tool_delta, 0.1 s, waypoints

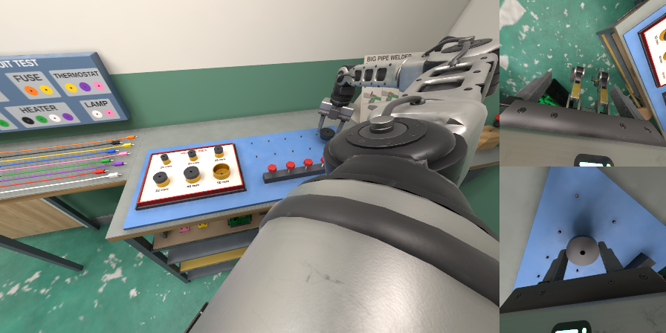R 319 388 575, 1 100 0, 83 0 -55, 57. L -338 156 2, 0 100 0, 60 0 80, 110. Base. Head -53 46. Camera 1214, 0 72 70, 100 0 0

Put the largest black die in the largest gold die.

R458475491500500489490 L501500500 B500500500 E501500
